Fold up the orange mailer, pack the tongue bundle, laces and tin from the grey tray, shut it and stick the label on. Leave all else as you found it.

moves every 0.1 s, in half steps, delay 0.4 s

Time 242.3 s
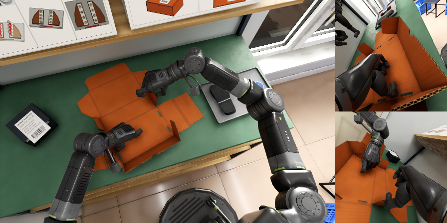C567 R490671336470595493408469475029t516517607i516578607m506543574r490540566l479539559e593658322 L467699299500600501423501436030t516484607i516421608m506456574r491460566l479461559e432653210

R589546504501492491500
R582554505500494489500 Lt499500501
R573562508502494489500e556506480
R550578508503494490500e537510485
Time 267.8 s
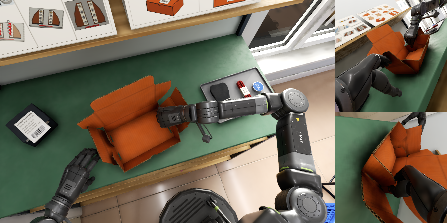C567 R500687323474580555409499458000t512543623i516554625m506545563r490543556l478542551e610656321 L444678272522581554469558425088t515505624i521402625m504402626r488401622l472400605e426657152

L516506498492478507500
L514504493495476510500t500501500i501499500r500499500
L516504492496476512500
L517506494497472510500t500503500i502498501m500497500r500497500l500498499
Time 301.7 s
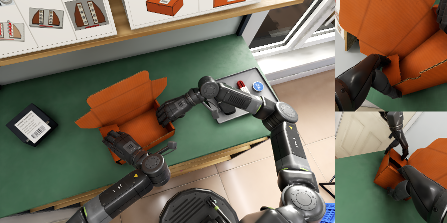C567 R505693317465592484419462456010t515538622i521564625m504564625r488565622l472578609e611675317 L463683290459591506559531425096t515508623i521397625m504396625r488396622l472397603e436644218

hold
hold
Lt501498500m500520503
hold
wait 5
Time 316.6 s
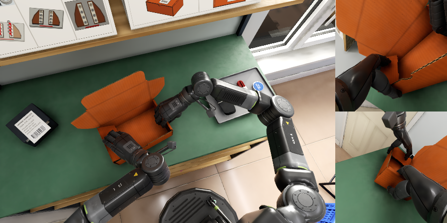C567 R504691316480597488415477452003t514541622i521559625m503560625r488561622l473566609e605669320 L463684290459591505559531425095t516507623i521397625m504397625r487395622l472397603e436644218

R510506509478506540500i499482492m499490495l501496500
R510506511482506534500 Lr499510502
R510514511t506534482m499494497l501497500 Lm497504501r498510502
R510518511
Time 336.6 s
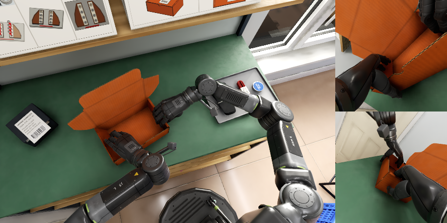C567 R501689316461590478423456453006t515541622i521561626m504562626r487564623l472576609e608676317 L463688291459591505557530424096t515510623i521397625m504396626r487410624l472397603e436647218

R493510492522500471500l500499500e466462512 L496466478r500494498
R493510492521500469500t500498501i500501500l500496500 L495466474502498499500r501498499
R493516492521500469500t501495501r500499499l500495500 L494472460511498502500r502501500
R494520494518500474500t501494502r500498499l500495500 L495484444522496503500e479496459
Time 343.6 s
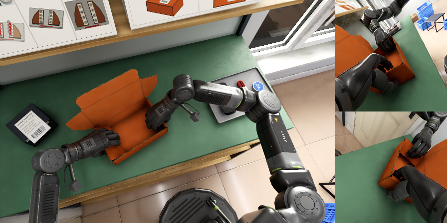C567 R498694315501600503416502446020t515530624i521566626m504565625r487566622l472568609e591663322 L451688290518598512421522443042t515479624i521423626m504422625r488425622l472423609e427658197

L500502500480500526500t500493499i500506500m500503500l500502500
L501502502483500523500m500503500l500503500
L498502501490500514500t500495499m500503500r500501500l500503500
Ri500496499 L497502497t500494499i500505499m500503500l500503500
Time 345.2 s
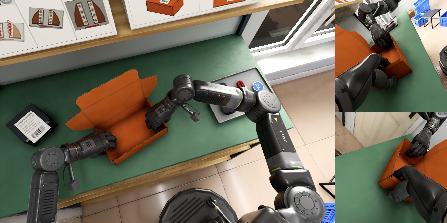C567 R498694315501600503416502446020t515530624i521565626m504565625r487566622l472568609e591663322 L448690288517598511420520444019t516465622i521432625m504430625r488430621l472432609e427656198

Lt501484494i499515496m500509497
Ri500494498
Lt502482494l500503499
Rt499502500 Lt502481493i499516495m501509497
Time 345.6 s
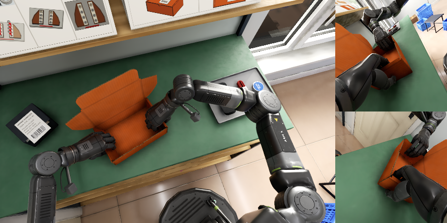C567 R498694315501600503416502446020t515530624i521565626m504565625r487566622l472568609e591663322 L448689288521597514421525444017t516464622i521433625m504432625r488431621l472432609e426659196

hold
Rt500499500i500497499r500498500l500498500 Lt502479492i500517494m501510496r500504499
Rt501503499m500499499r500494500l500494500
Rt501505499m500498500 Lt502478491i500518494m500511496l500503500
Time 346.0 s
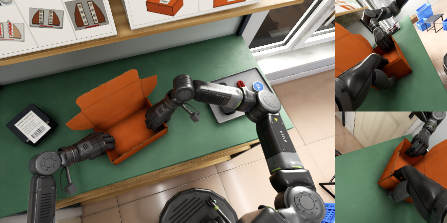C567 R498694315501600503416502446020t515530624i521565625m504565625r487566622l472568609e590663322 L448690288521597514421525444015t515463622i521434625m504433625r487432621l472433609e426659196

Rt501507498i500495499m500498499 Lt502477490
Rt501510497i500493499m500497499 Li498519493
Rt501510497 Lt503476489m500511495r501504499l500504500
Rm500499500 Lt503475488i499519493
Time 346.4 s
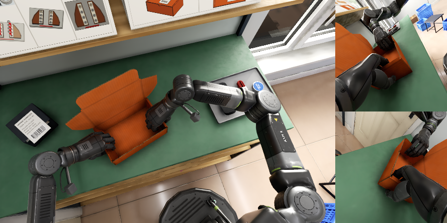C567 R498694315501600503416503446020t515531624i521566624m504565625r487562622l472564609e590663322 L448690288521597514421525444014t516463622i522434625m505433625r487432621l472433609e426659196

Rt501508498 L503498501498498505500
Rt501507498i500493499 L506498504489498517500t503474487i500520492m501511495l500505499
Rt501506498 L508496506482500526500
Rt501505499i500494500m500501500 L511496507478500529500
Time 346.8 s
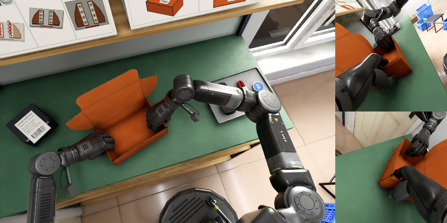C567 R498694315501600503416503446016t515533623i521567625m504562624r487560622l472562609e591663322 L448690288521597514421525444012t515462622i520435625m504434625r488433621l472433609e426659196

L511498507479500531500
Rt500504499i500495500 L511498507477500531500i498516494r500502500l500502500
L510498505480500526500e514462533
Rt500503499 L508498504489500517500t503472486i499517494m500509497r500502500
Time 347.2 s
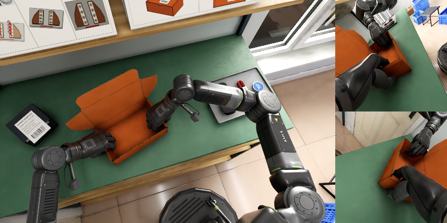C567 R498694315501600503416503446017t515533623i521567625m504562624r487560622l472562609e591663322 L448690288508600505419510443009t516462622i522437624m504436624r488435620l472436609e427655198

Rt500502500i500496500
Lt504470485r500502500l501501500
hold
Rt500501500i500497500m500501501l500499500
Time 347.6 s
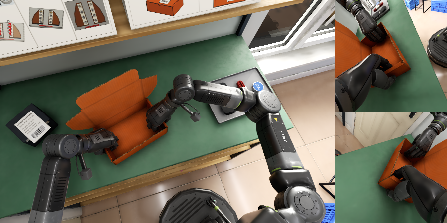C567 R498694315501600503416503446017t515532624i521566625m504563624r487560622l472562609e591663322 L448690289489599491419486443008t515462622i520439624m505438623r488437620l472438609e429648205

L502498499505500490500t503469485i498516494r500502500l500501500
Rt500500499i500498500 L499498498515500478500
Rt500499500 L499498496521500469500
L497498497523500469500i499517493m500509497r500504499l500501500
Rt500501500 L497498499523500469500
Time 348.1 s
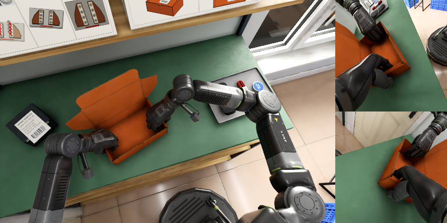C567 R498694315501600503416503446018t515531624i521566625m504563624r487560622l472562609e591663322 L448690289488599491419485443007t516462622i522440624m504439623r488438621l473439609e429647206

Rt500502500 L497500499523498470500t503472485r500505498l501503499
L500498500516498479500
hold
Rr500499500 L503496503503498497500t503474486i498518492r500506498
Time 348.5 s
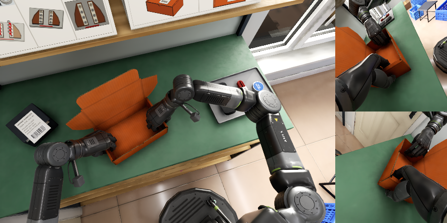C567 R498694315501600503416503446020t515530624i521565625m504564625r487560622l472561609e591663322 L448690288506600504419507442006t515460622i521440625m504438624r488437621l473438609e427653200

Rt500501500
hold
L503496501504498494500t503477490i500516494r501506498
L500500500512498485500t503479491i501515494m501508496
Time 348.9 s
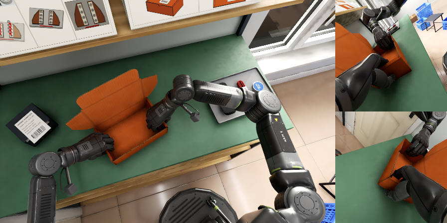C567 R498694315501600503416503446019t515530624i521565625m504564625r487560622l472561609e591663322 L448690288520597514421525444005t515459622i522440625m504438625r488437622l473435610e427659196

Rt500500499 L497502499518498479500t503480492i501514495e499526479
L497504499519498476500t503481492
L497506499515496478500i500513495m500507497l501506499
Rt500502500r500503500l500503500 L497508499514496480500t502481493m500506497r500505498l501506499
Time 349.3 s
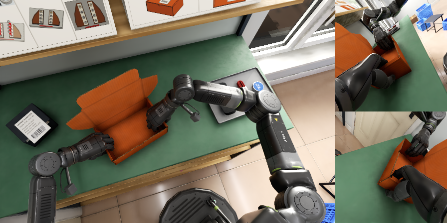C567 R498694315501600503416503446020t515530624i521565625m504564625r487559622l472561609e591663322 L448690288522596515421527445005t515460621i519440625m504439625r487437622l472435610e427660195

Rt501505500i500496500r500506500l500506500 L496514499515494482500t502481493i500512495l501505499
R509524501t501507499i500495500m500499500 L496520499512494485500i499512496l501505499
Rt501505499r500498500l500498500 L496526499509494488500i499512496m500505497l501505499
Rt500503499i500496499r500495500l500495500 L497530499
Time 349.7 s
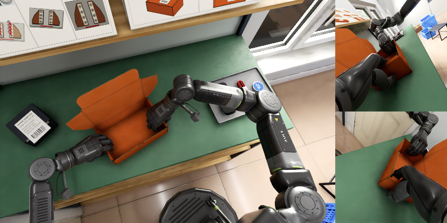C567 R498694315501600503416503446020t515530624i521565625m504564625r487559622l472561609e591663322 L448690288535591523425543449007t515461622i521440625m504439625r488438622l473433609e427664193

Rt500502500i500496500 L497534499t503478491r501504499l500502500
Rt500501500
Rt501500500i501497500 L497532499505494490500
L497532499t503479492l500502500
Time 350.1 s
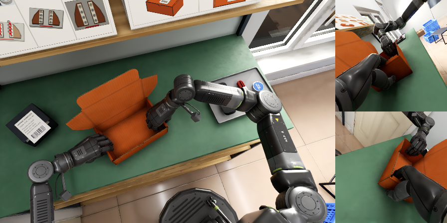C567 R498694315501600504416503446018t515532624i521566625m504563625r487564622l472566609e591663322 L448690288540587527427549452009t515462622i521439625m504439625r487438622l473430609e427667193

hold
Lt503477491i500516495m500507497
L497532499502496493500t504471486i500520493m500509496r500506498
Rt500499500 L496530499501496496500
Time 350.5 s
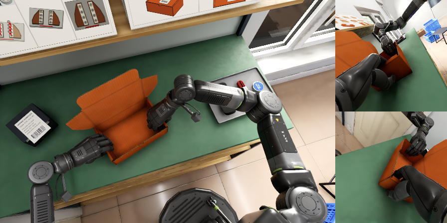C567 R498694315501600504416502446018t515531624i520566625m504563625r487559622l472561609e591663322 L448690288540587528428549451009t515461621i520437625m504438625r488437622l473427609e427668192

L495530498t504471486l500503500
L495530498502498495500
Ri500498500m500502500r500506500l500506500 L495530498502498495500
Rt500499500
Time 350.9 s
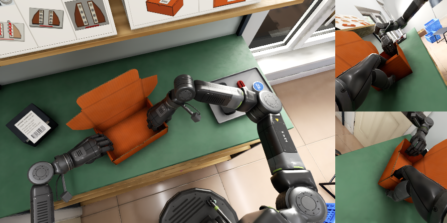C567 R498694315501600504416502446018t515531624i521566625m504563625r487559622l472561609e591663322 L448690288540587528428549451008t515461621i521438624m504438625r488436622l473425609e427668192

hold
Ri501498501l500502500
Rr500501500
Ri502497501
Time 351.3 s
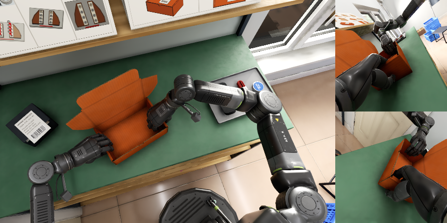C567 R498694315501600504416502446020t515530624i520566625m504563625r487560622l472562609e591663322 L448690288539588527428547450006t516460621i522438624m504438625r488437622l473425609e427667192

R498502501500500500500 L498502501500500500500
R498502501
hold
L499504498
hold
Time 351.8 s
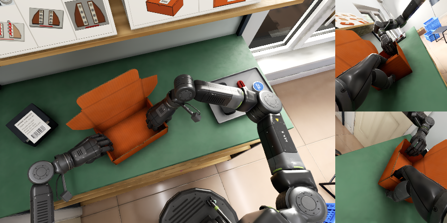C567 R498694315501600504416502446021t515529624i520566626m504565625r487565622l472567609e591663322 L448690288539588527428547450006t515460621i522438624m504438625r488437622l473425609e427667192

R506510498501500496500i499499499
R511520500502502487500
R511524500503502486500
hold
